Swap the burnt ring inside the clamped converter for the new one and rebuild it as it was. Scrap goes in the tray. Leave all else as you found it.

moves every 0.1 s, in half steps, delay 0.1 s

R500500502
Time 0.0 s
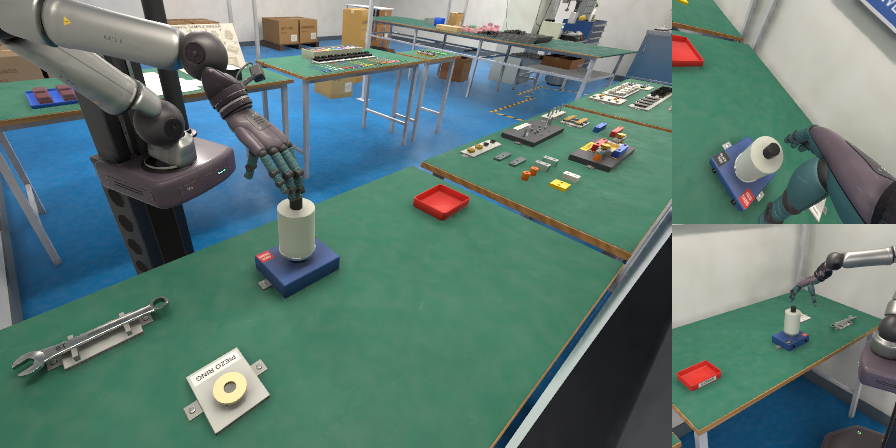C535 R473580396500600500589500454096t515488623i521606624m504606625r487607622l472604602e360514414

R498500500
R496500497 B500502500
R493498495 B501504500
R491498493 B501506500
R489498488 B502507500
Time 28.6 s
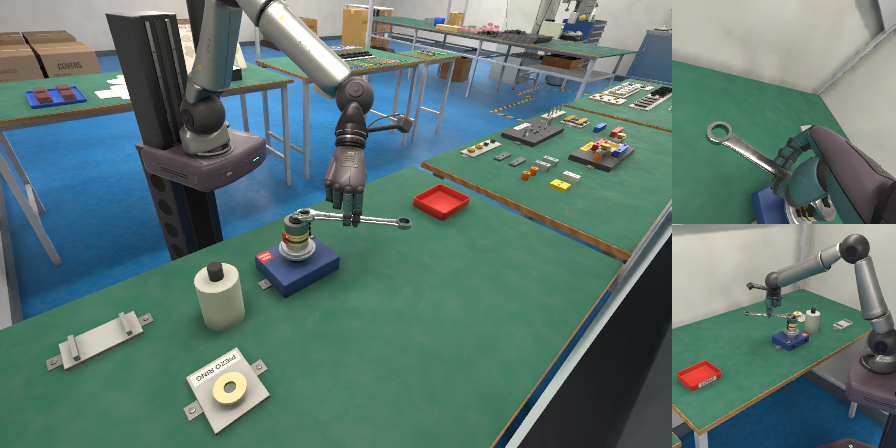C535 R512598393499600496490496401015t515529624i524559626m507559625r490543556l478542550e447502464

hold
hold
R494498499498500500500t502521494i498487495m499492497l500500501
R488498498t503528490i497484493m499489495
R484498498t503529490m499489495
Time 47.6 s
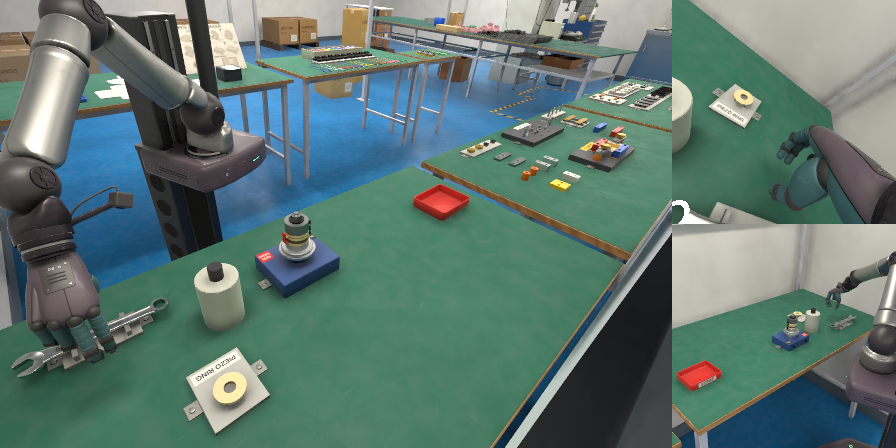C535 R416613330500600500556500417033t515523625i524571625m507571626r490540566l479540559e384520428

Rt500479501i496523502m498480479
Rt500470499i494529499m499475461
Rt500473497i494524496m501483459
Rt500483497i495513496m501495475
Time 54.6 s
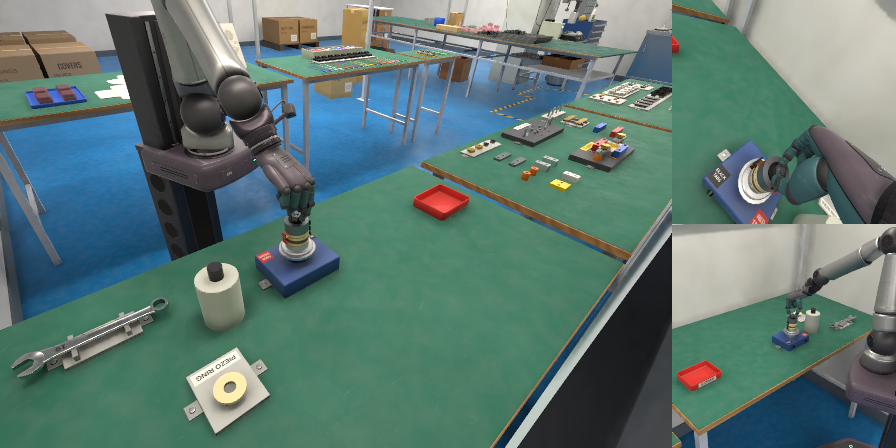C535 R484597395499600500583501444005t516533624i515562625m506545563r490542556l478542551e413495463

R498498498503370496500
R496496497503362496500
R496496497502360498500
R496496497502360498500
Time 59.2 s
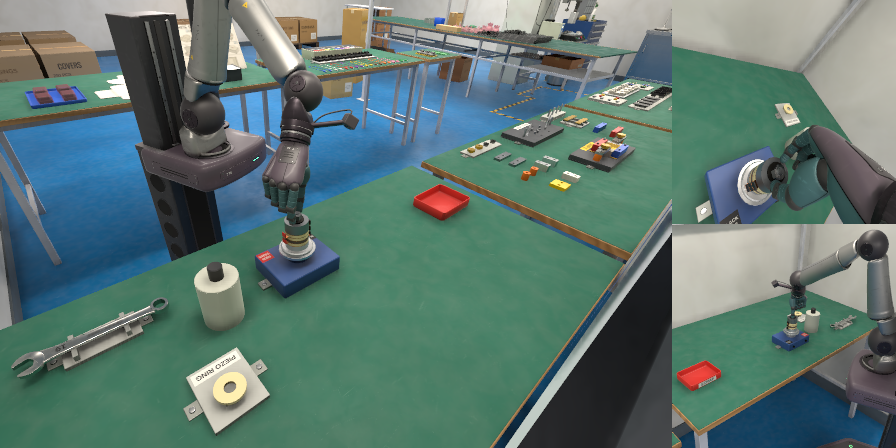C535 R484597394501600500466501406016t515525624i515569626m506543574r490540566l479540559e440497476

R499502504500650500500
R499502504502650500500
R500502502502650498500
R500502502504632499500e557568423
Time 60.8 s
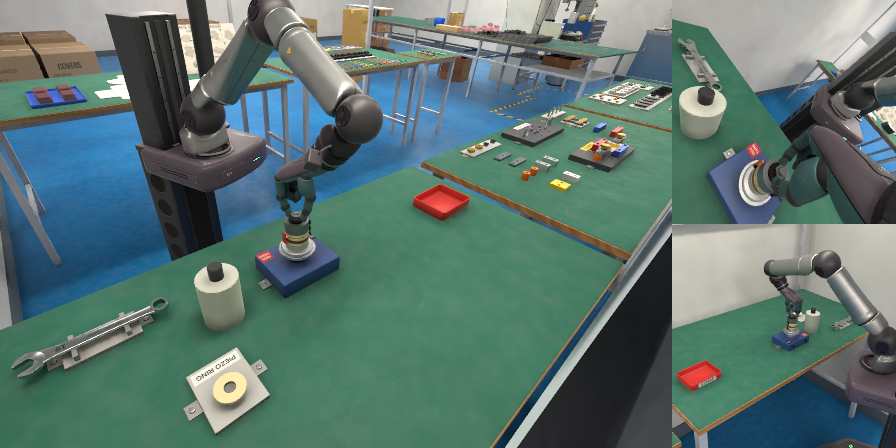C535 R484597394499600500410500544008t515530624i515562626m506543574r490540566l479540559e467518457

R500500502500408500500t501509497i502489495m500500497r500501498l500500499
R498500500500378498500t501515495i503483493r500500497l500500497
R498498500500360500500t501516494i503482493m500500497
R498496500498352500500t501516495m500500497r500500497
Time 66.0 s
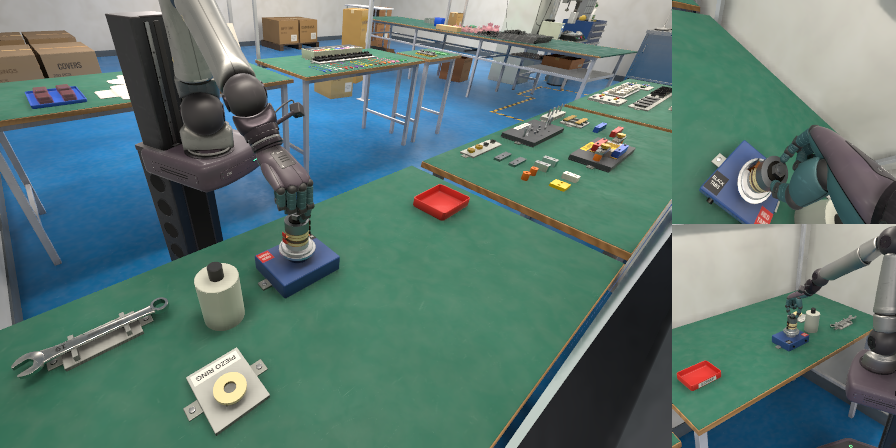C535 R484597394500600501569501428016t515526625i515569625m506543574r490540566l479539560e417494467

R500498502500560500500
R500498500500564500500
R500498500500570500500
R500496498498574500500
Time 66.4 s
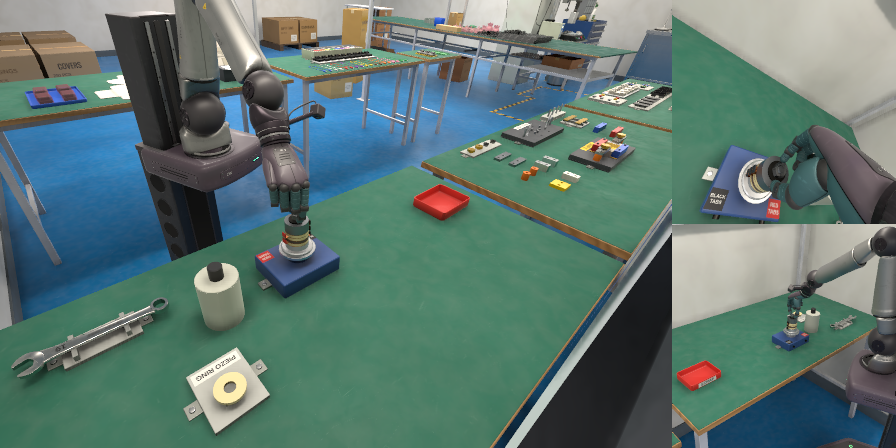C535 R484597395500600501539501408016t515526625i515569625m506543574r490540566l479539560e425493474

R498496498498580500500
R498498498498600500500
R498500500500622500500
R500500500500636500500e603538484
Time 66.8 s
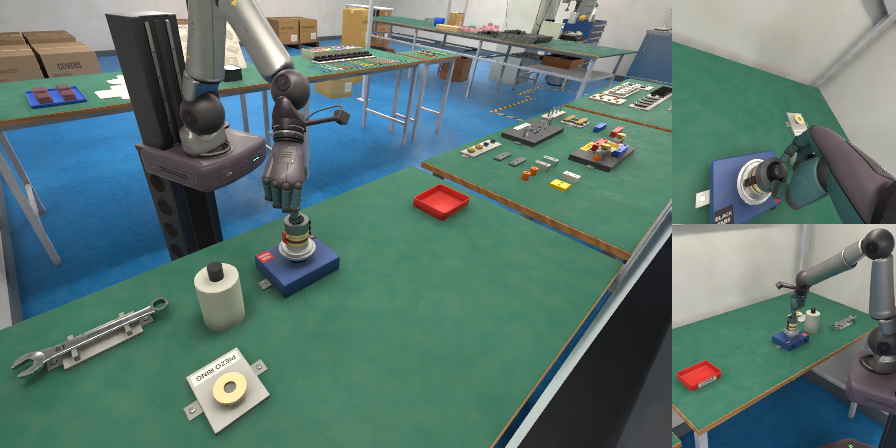C535 R483597394501600501489501401016t515526625i515569625m506543574r490540566l479539560e434495478

R500500502500642502500
R500500502500644502500
R499500504502638500500
R499502504502616500500
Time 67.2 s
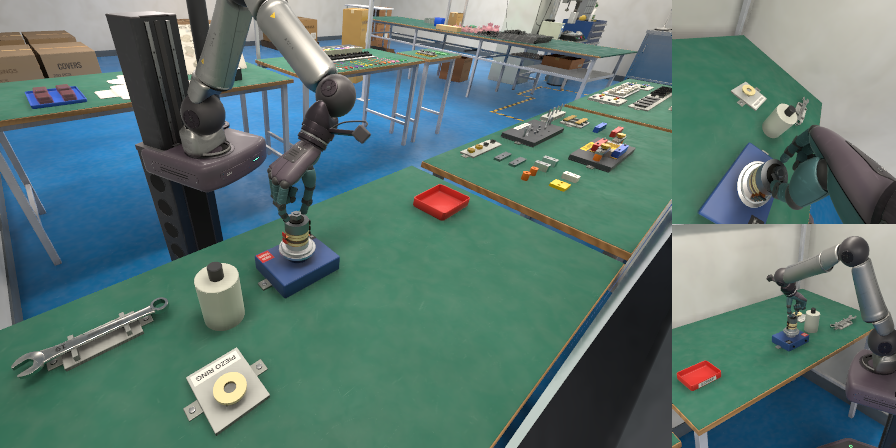C535 R484596394500600499419499441016t515526625i515569625m506543574r490540566l479539560e452502474

R499502504502586500500
R500502502502550500500
hold
hold
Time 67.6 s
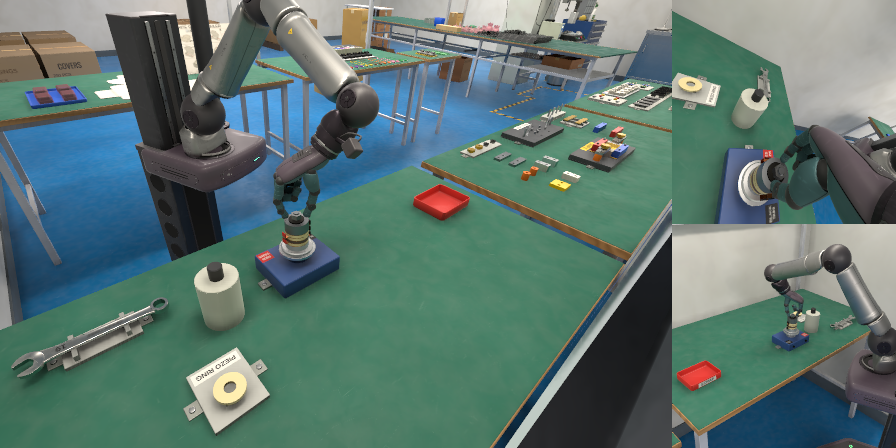C535 R484597395499600499401499485016t515526625i515569625m506543574r490540566l479539560e463510468

hold
Rt501502500
Rt501506500i500495500
R498500500500498498500t500506500
R496500499500496498500t500505500i500495500
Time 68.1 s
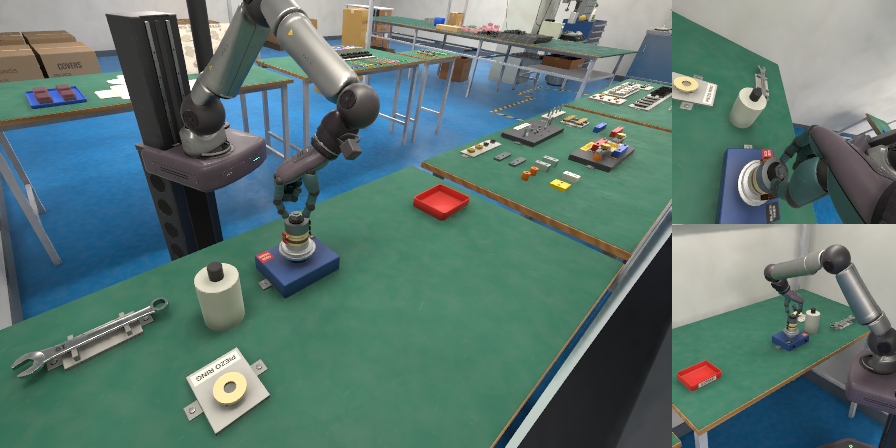C535 R484597395500600499401499486011t515529625i515567625m506543574r490540566l479539560e463511468

R496498499500492500500t500505500i500495500
R496498499500472500500t500500499i500495500
R498498502500446500500t500500499i500495500
R498498502500410500500t500505499i500497499
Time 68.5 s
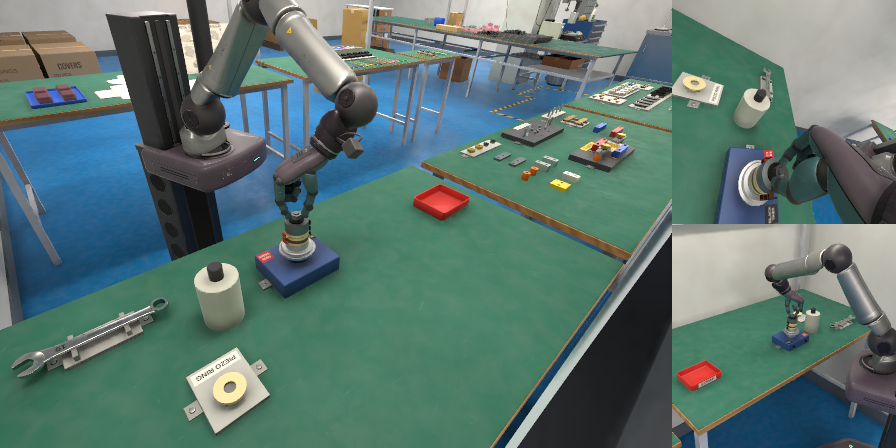C535 R484597394500600499403500477008t515530625i515562626m506543574r490540566l479539560e462510468

R498498502500382500500t500513497i501492497m500500498r500500498l500500499
R498498502500364500500t501520495i503486495m500500497r500500497l500500497
R498498500500356500500t501520493i503483494l501500497
R498498502498356500500m500500497r500500497
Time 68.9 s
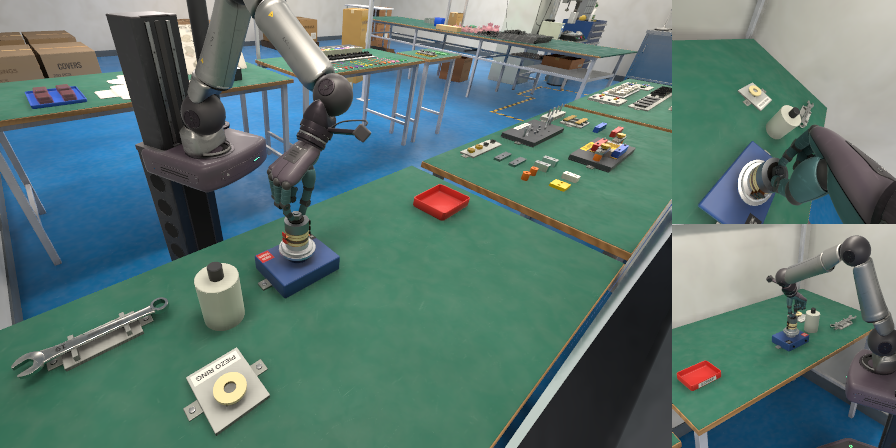C535 R484597394500600500439500421006t516532625i516561625m506543572r490540564l478539558e450501475

R498498502498360498500i502484494m500500497r500500497l501501498
R498498502498382498500t500519494m500500497l501500498
R496498499498406498500m500500497r500500497l500500498
R496498499498424500500m500500497l500500498
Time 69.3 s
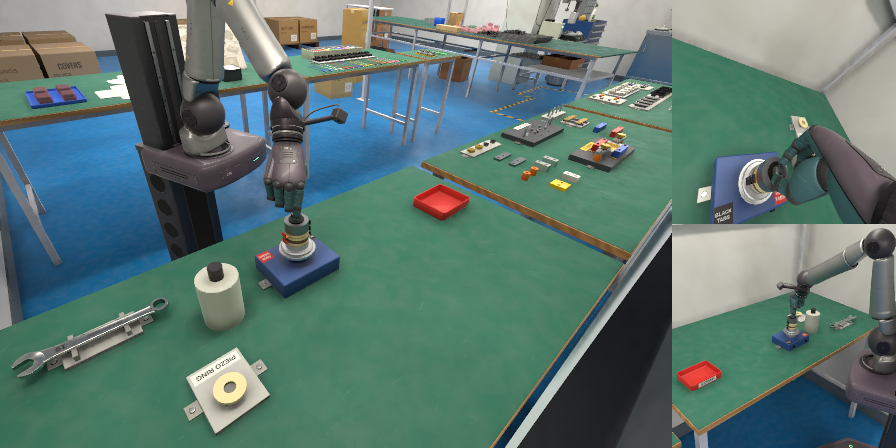C535 R484597395500600501512501401005t516533624i515561625m506544569r490540561l479540555e432495478

R496498499498432500500
R496498499498436500500t501517494m500500497r500501497l500501498
R494498497500438498500
R494498497500440498500
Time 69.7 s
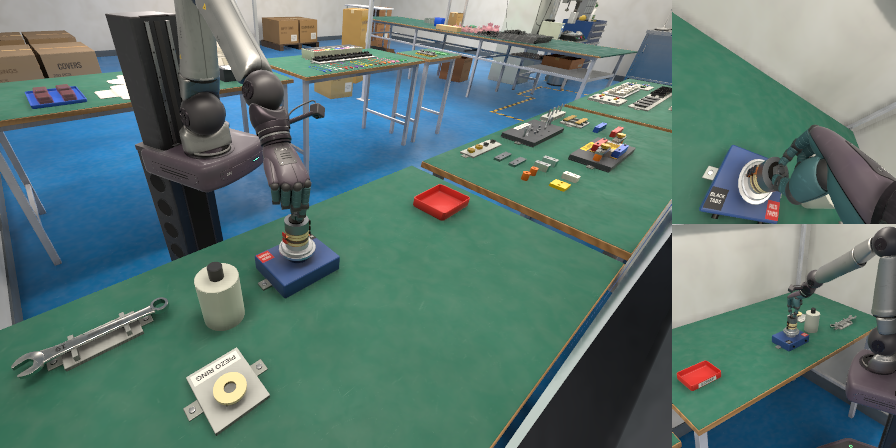C535 R484597395500600500551500414005t515533624i515562625m506544565r490541558l479540553e425493475

R496498497500440498500m500501498r500501499l500501499
R496498497500440498500e451508447
R496498497500428498500
R496498497502412498500t499517495i503482494r499501499
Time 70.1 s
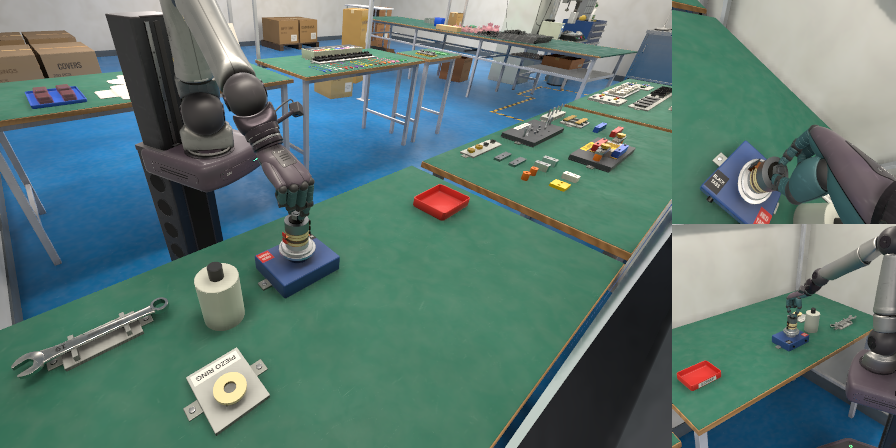C535 R484597395499600500575501433005t516533624i515562625m506545563r490542557l478541551e417494468

R498498498502396498500
R498496498502378498500
R498498498503366496500
R498498498503358496500
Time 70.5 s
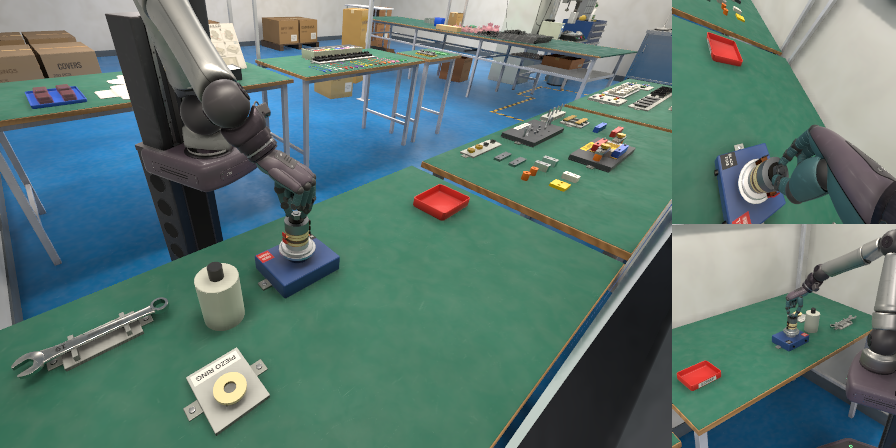C535 R484597395498600500599502485005t515533625i515562626m506545563r490542556l478542551e408498453

R496498497502354498500
R498498498502352498500
R498498498502352500500
R498498498502354500500
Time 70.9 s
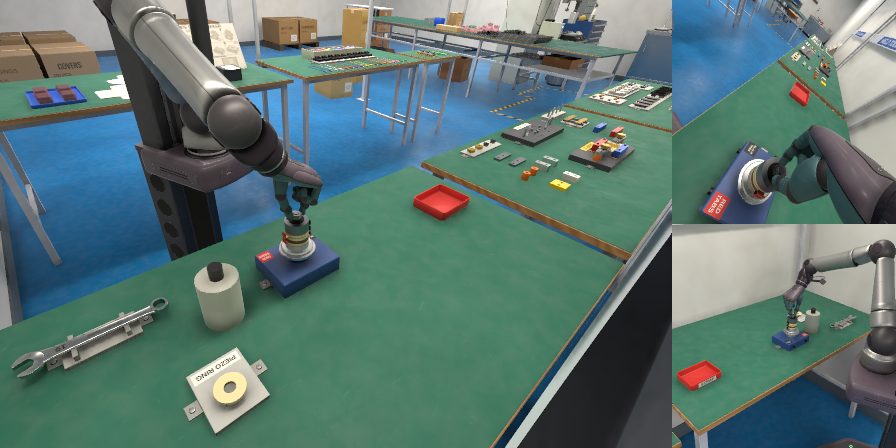C535 R484597395500600500569501572005t515533625i515561626m506545563r490542556l478542551e407511432

R498498498502358500500
R498498500502380500500
R498498500502410502500
R498498500502446502500
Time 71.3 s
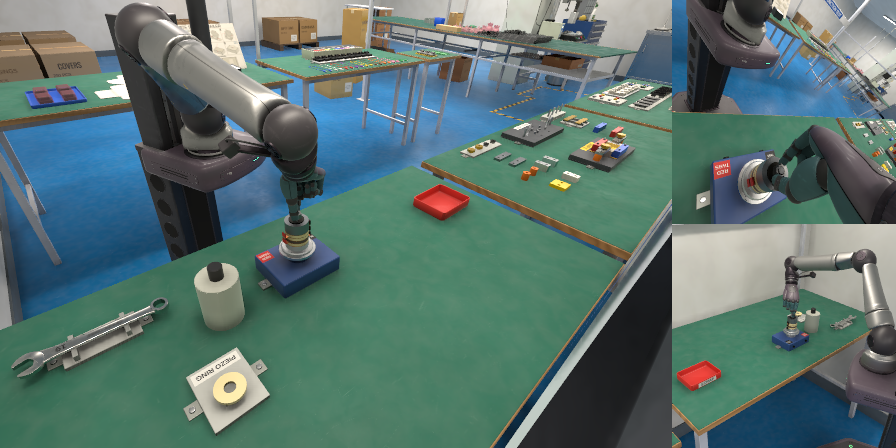C535 R484597394500600500498500600005t515533625i515562626m506545563r490542556l478542551e419524419

hold
hold
hold
hold
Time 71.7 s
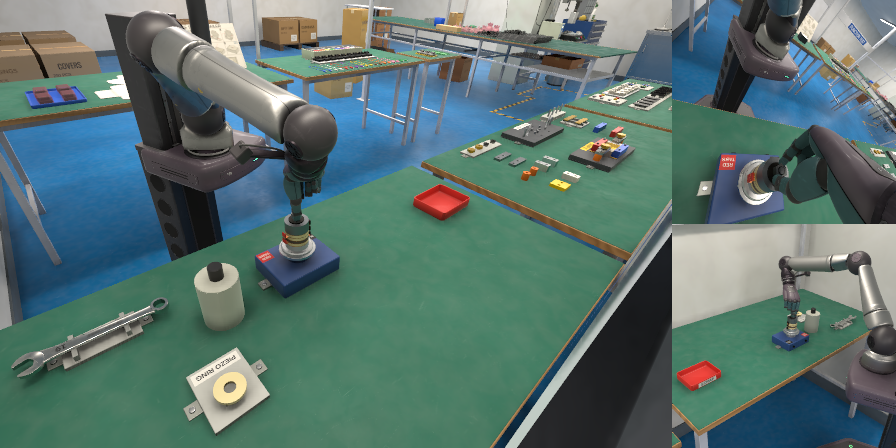C535 R484596394499600500482500598005t514533625i515562626m506545563r490542556l478542551e423526418

Rt501508497i502491497
Rt501500500i500499500
R500498502498502500500t500498500i500502500
R498498502498506500500t500496500i499504500
R498498502500528500500t500492500i500507500m500500502r500499502l500499502
R498498502500554500500i499506500m500497504r501497503l500499504
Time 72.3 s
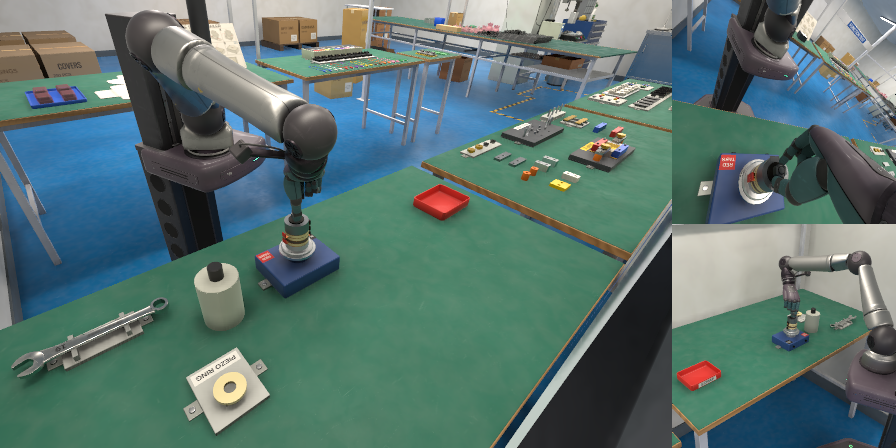C535 R484596394499600500484500599010t514530625i515566626m506545563r490542556l478542551e423526418

R498498502500592500500t500496500i500502500m500499507r500499506l500499503
R498498502500620500500m500500506r500499504l501498503
R498498502500640498500m500500503r500500503l501498503
R498498502500648498500m500501504r500500502l501499504
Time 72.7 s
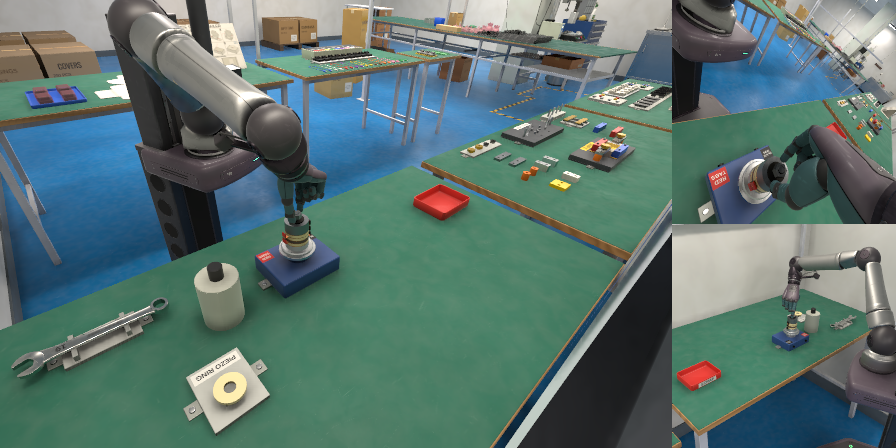C535 R484597394499600500537500593017t514525625i515570626m506543570r490540562l478539555e416521421

R498498502500650498500m500500502r500500502l500501503
R498498502500650498500m500500502r500500502l501500502
R498500502500650498500m500500502r500500502l500500501
R498500502498648500500r500500502
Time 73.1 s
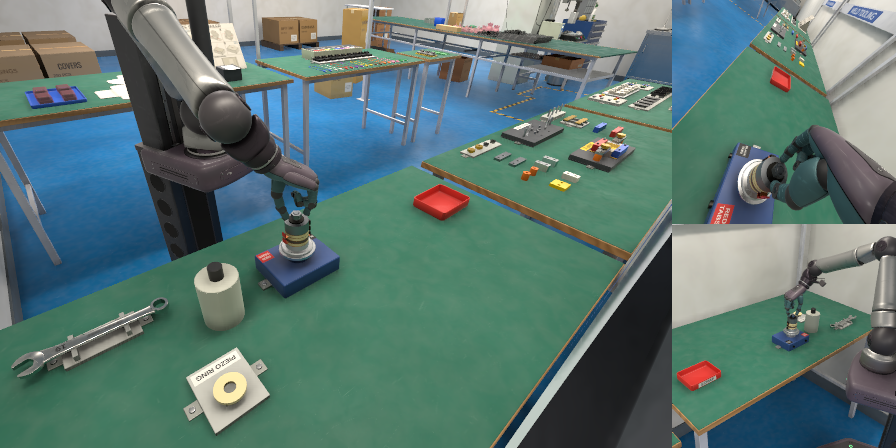C535 R484596394499600501595500531017t514525625i515569626m506543572r490540564l479539559e406507437

R496500501498632500500
R496498501498614500500
R496498499498600500500
R498498500498586500500
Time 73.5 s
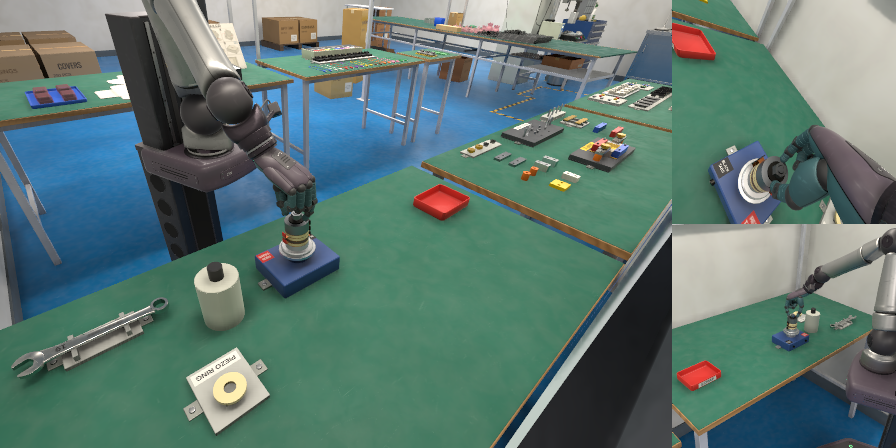C535 R483597395499600501590501456017t514525625i515569626m506543574r490540566l478539559e411496458

R500496502498574498500
R500496502498566498500
R500496502498562500500
R500498502500562500500
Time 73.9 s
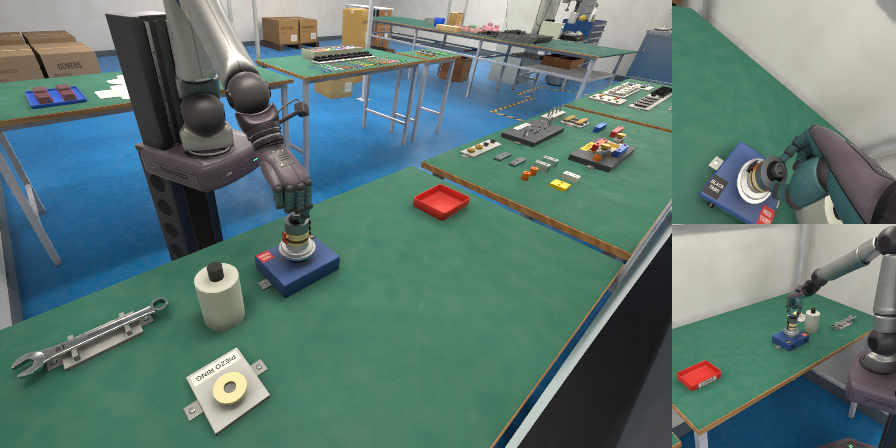C535 R483597395500600501563501422017t514525625i515569626m506543574r490540566l478539559e419494470

R500498500500564500500
R500498500500568500500
R500498498498572500500
R500496498498576500500
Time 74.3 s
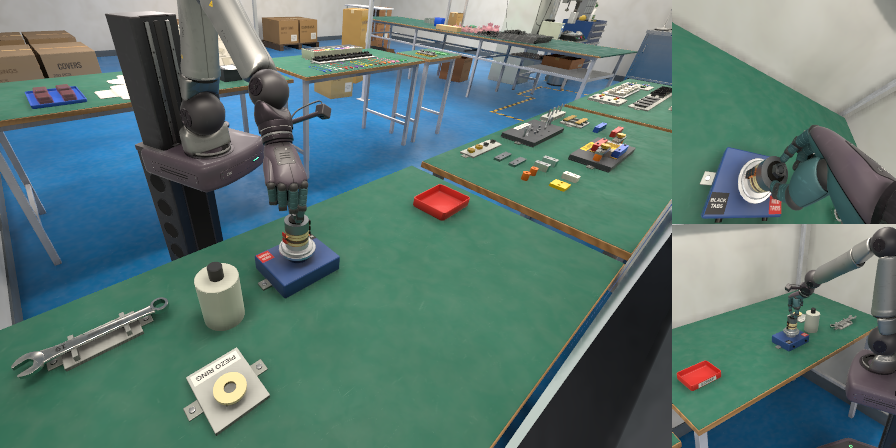C535 R484597395500600501529501404017t514525625i515569626m506543574r490540566l478539559e426493476

R498498498498594500500
R498498500498618500500
R500498500500638502500
R500498502500646502500
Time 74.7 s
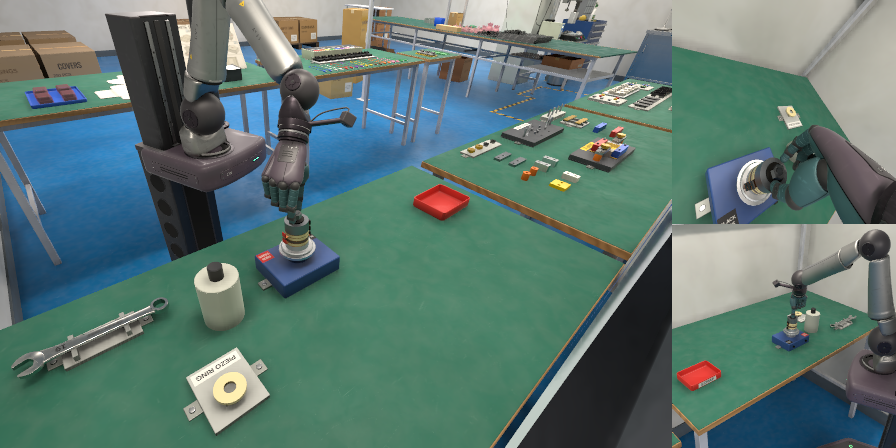C535 R483596394501600501482501402017t514525625i515569626m506543574r490540566l478539559e437496478

R500500502500650500500
R499502504500650500500e610570447
R500502502502650500500
R500502502504648501500
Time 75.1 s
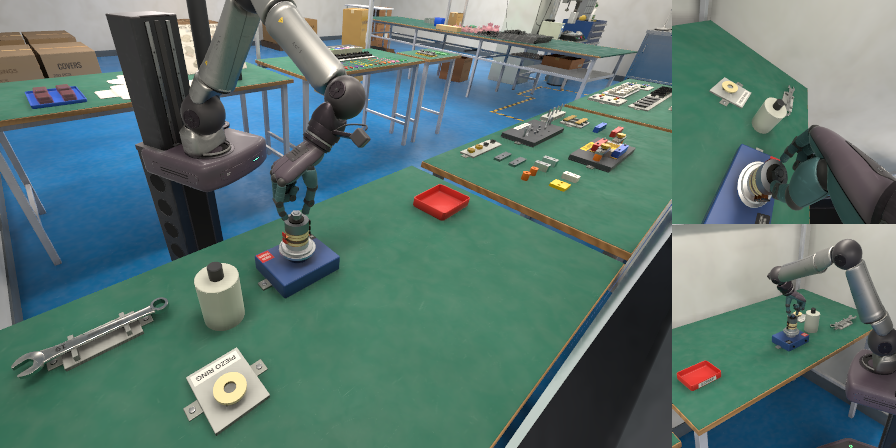C535 R483596394500600498408500461017t514525625i515569626m506543574r490540566l478539559e456505473

R500502502504628499500
R500502502502600498500
R500502502502562498500
hold
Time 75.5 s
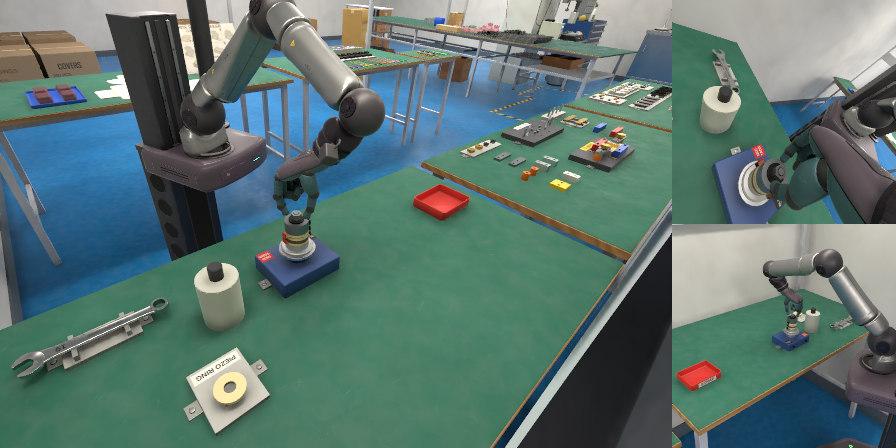C535 R484596394499600498405500530017t514525625i515569626m506543574r490540566l478539559e467516462

hold
R498500500
hold
hold
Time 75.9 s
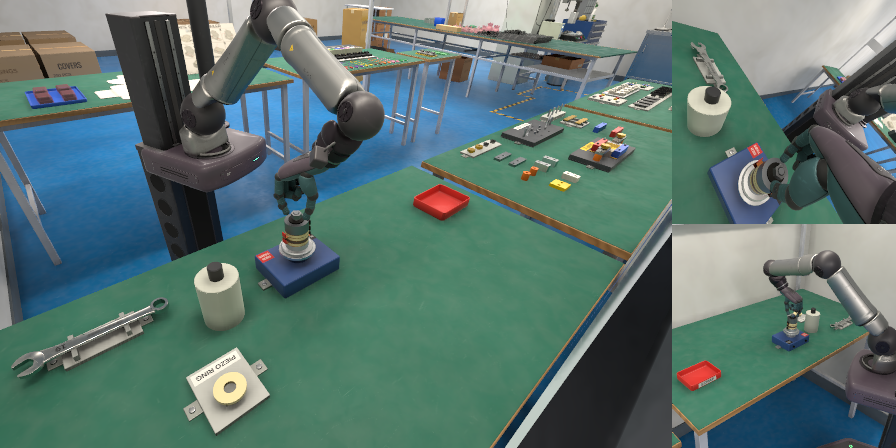C535 R484596394499600499407500538017t514525625i515569626m506543574r490540566l478539559e468518459

R498500502500504500500t500506500i500493500
R498500502500508500500
Rt500506500i500492500
R498498500500498498500t501505500i501492500
R498498500500476498500t500501500i501492500
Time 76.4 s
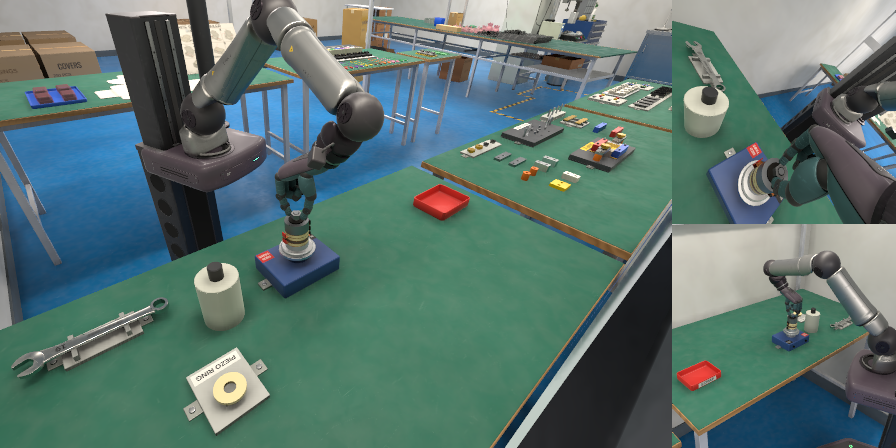C535 R484596395499600499409499541008t515530625i515563626m506543574r490540566l478539559e468518459

R498498500500448500500t501506498i501492497
R498500500500410500500t501513496i502486494m500500497r500500497l501501498
R498500500500382500500t502519494i504482492
R498498500500364500500i503482493m500500497r500500497l501501497e430430567
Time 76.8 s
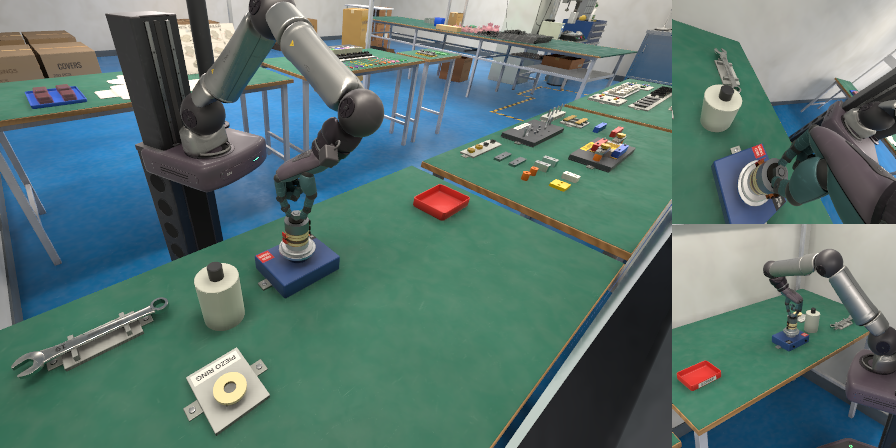C535 R484597394500600500401500516006t515531625i515560626m506543573r490540565l478539559e467515463

R498496502498358500500i503482493m500500497r500500497
R498496500498356500500t502519494m500500497l500500498
R498498502498354500500t502518494i503483494m500500497r500500497l500500498
R498498502498354500500
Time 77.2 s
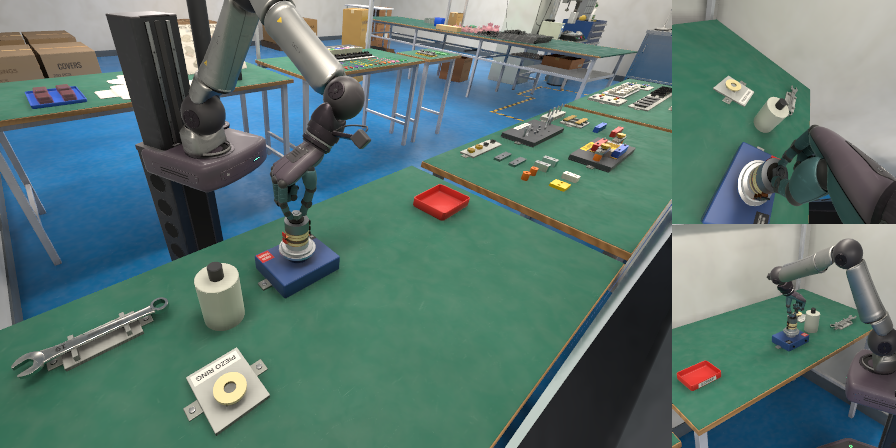C535 R484597394501600500421501439006t515531625i516559625m506544569r490540561l479540556e453503474

R498498502498358500500m500500497r500501497l500501498
R498496502498378500500
R498496502498398500500i503482493m500500497r500501498l500501498
R496498501500412500500
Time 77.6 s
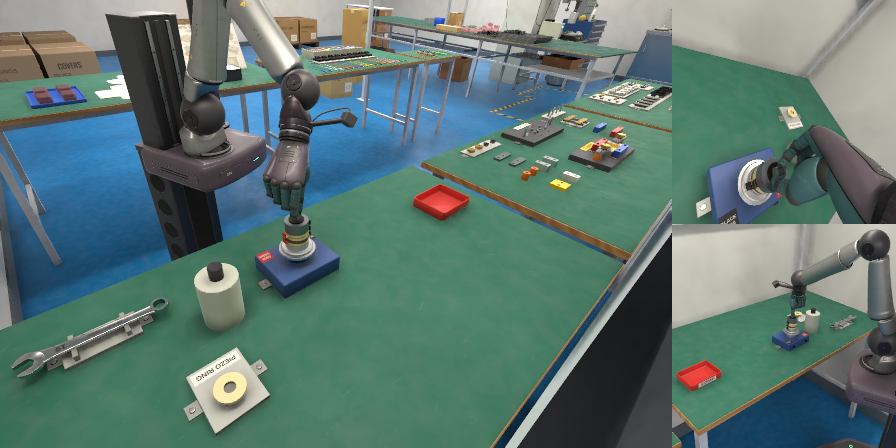C535 R484597394500600501492501400005t516532624i516560626m507544566r490541558l478541553e435495478

R496498501500422498500t500517494i503481493m500501498r500501498l500501498
R496498499500430498500
R496498499498436498500
R494498497498438498500m500501499r499502499
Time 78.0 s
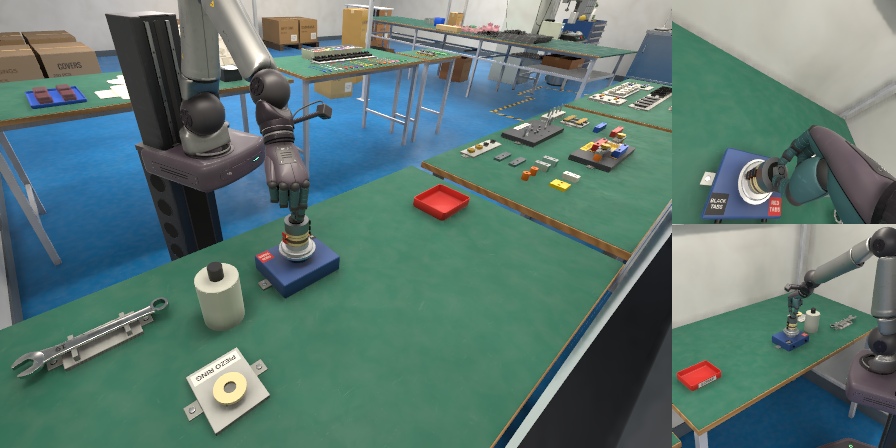C535 R484597395500600501535501406005t515533624i516561626m507544564r490541557l478542552e426493476

R494498497500438498500
R494498497502434500500
R496498497502430498500
R496496499502426498500
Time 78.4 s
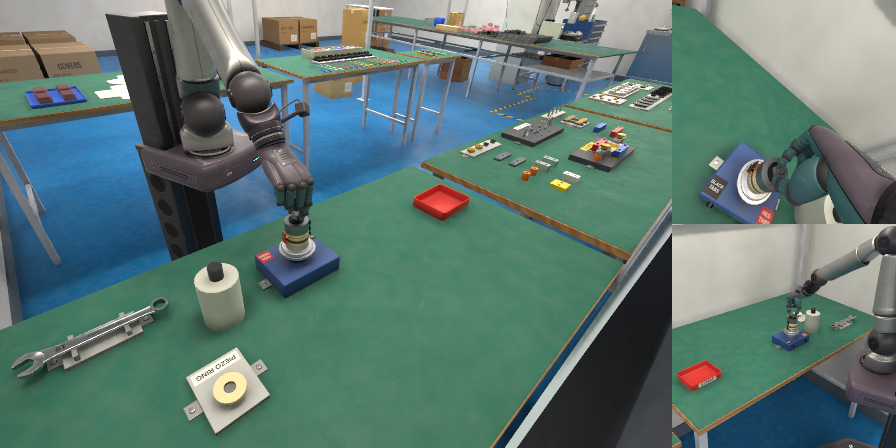C535 R484597395499600500571501430006t515533624i516561626m507545563r490543555l478542551e419494469

R496496497503418496500
R496496499502398498500e449532402
R498496498503376496500
R496496497505362497500
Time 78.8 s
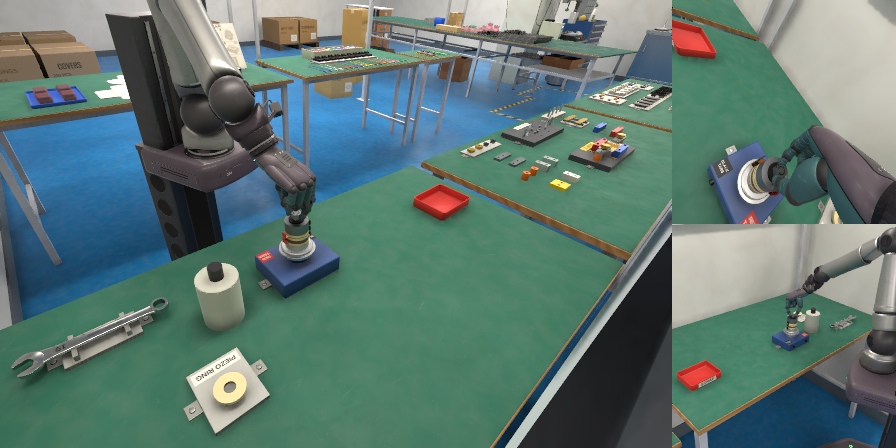C535 R484597395498600499596501471006t515533624i516561626m507546563r490543555l478542551e411496458

R496496497505358497500t503516495
R496496497504356499500
R496498497502362500500
R496498497502384500500
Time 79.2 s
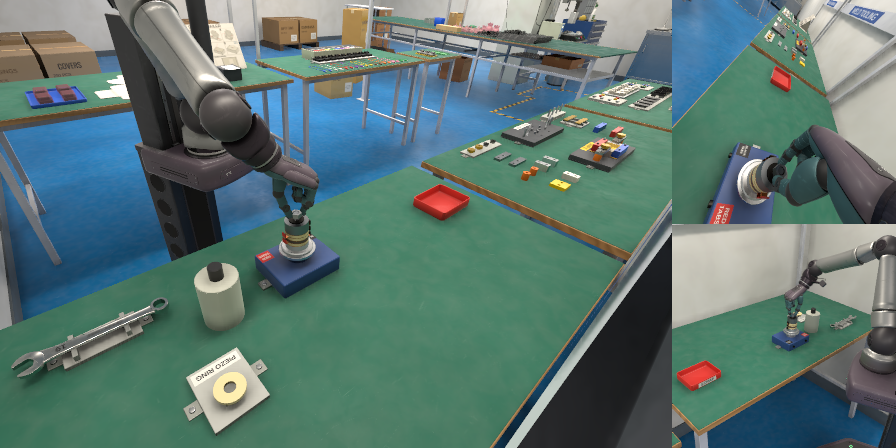C535 R484596395500600499586501551006t515532624i516561626m507545563r490543555l478542551e407508436

R496498497504414501500
R496498499504450501500
hold
hold
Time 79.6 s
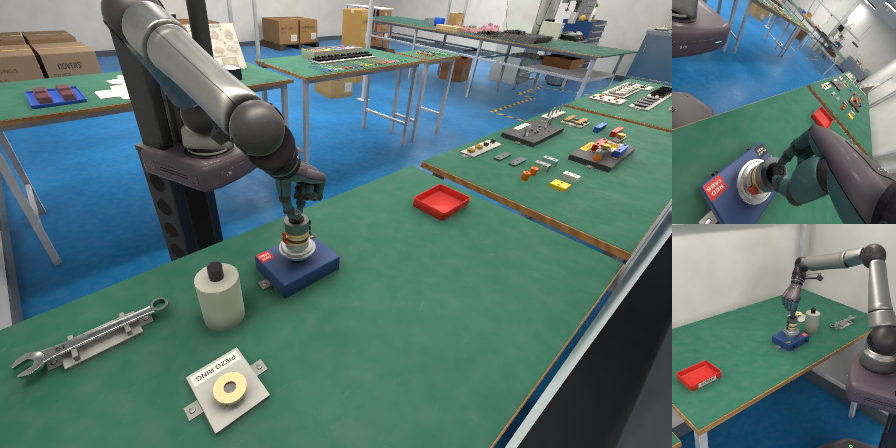C535 R484596395500600500545500589006t515533624i516561626m507545563r490543556l478542551e413517424

hold
hold
R498490500
R498482500
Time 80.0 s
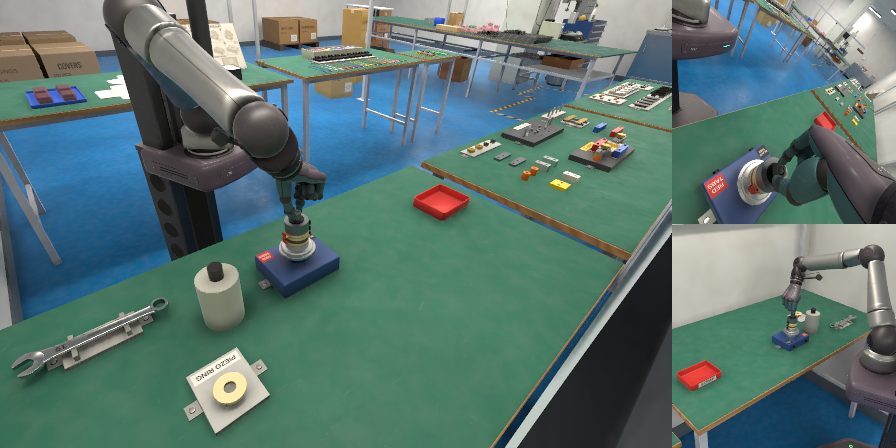C535 R484596395500600500542500591006t515533624i516561626m507545563r490543556l478542551e414518424

R498474500500502500500
R498470502500504500500
R499468504500510500500
R504468513500516500500
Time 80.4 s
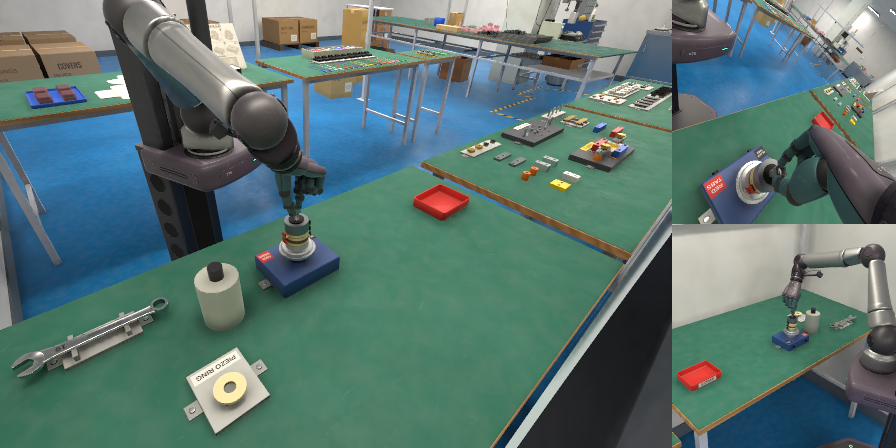C535 R484592394500600500543500590006t515532624i516561626m507545563r490543556l478542551e413517425

R513480524500528500500
R521498535500540500500
R530520549500554500500
R536536560500562500500
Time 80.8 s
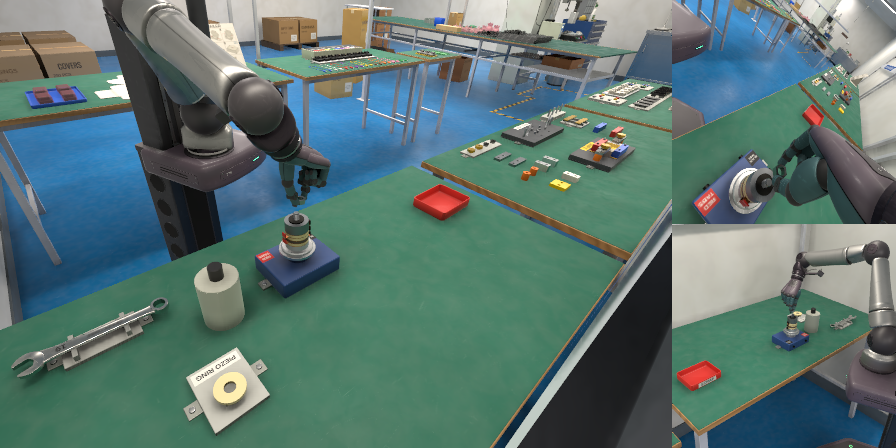C535 R486590398500600500558500581006t515532624i516561626m507545563r490543555l478542551e412513429

R541544566500568500500
R543546569500568500500
R541548566500570498500t503517495
R538552564500570498500
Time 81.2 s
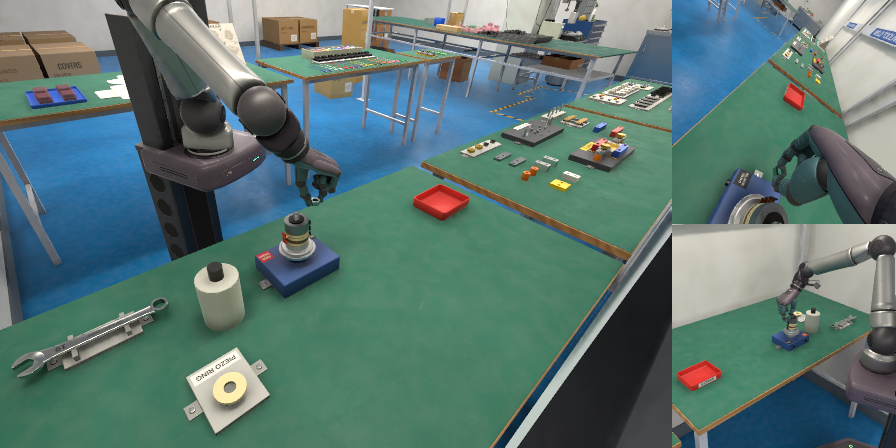C535 R494597409499600501585500553006t515532624i516561626m507545563r490543556l478542551e411506438

R534556559498570498500
R529558553498568500500
R524554542498558500500
R518552533500548500500
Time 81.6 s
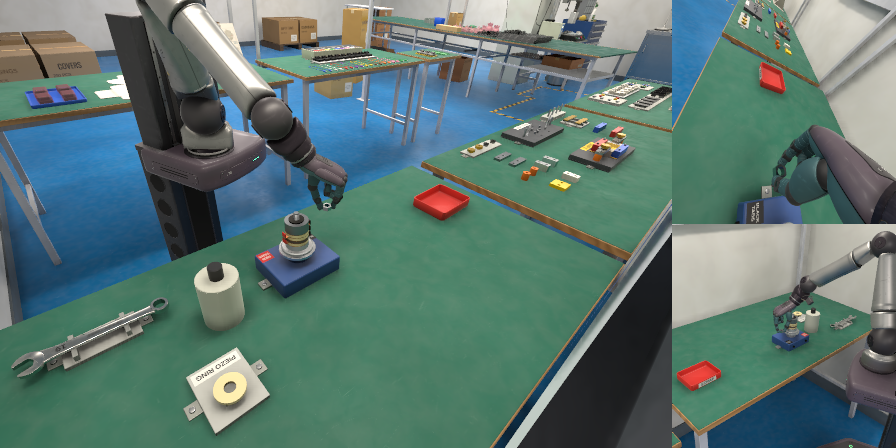C535 R500607419500600501599500515006t515532624i517560626m507545563r490543556l478542551e414501446

R515562526498540500500
R515574526498534500500
R511584522498530500500
R508584515500526498500
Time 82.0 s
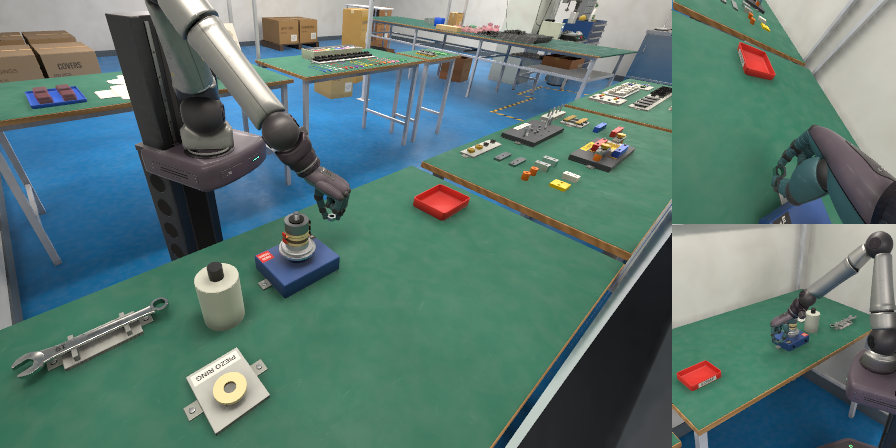C535 R503617423500600501600501493006t515532624i517560626m507545563r490543556l478542551e419502446

R503570508500520498500
R499550504500514500500
R500530502
R500518500
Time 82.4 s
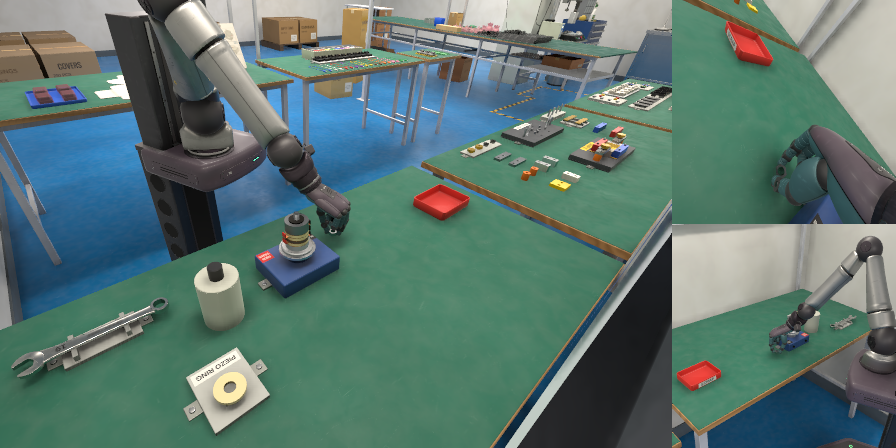C535 R504629425500600501598500480006t515532624i517560626m507545563r490543556l478542551e423508437

R500510500
hold
R498500502
hold
hold
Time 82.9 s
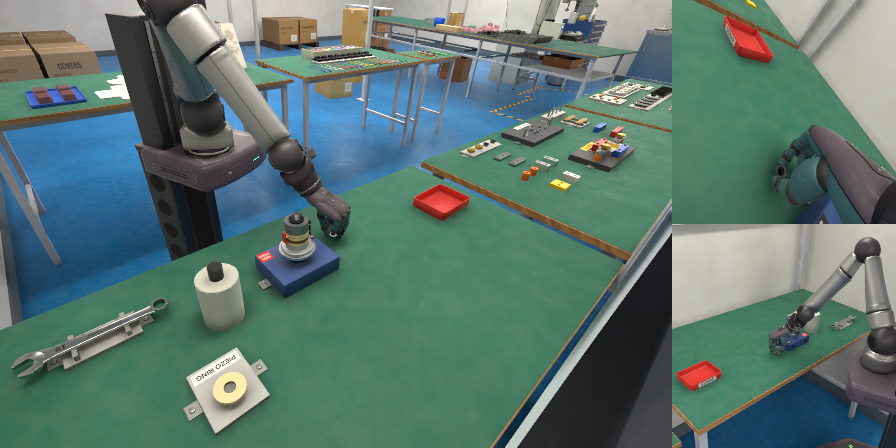C535 R504632425500600501598500478006t515532624i516560626m507545563r490543556l478542551e424509435

Rt502509498i501490497
Rt500499500i500499500
Rt500498500i500502500
Rt500497500i500504500
Rt500493499i500510499m500500502r500499502l500499501
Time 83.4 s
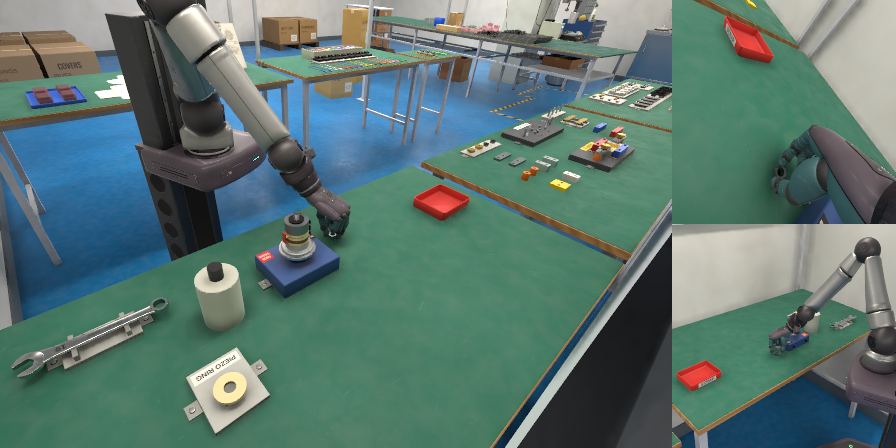C535 R504632425500600501598500479009t515529625i516561626m507545563r490543556l478542551e424509435

Rt500493499i499511499m500498507r501496503l501498505
Rt499497500i498510500m500500506r500499505l500499503
Ri499504500m500500506r500499504l501498505
R498490500i499499500m500500505r500500506l501499504
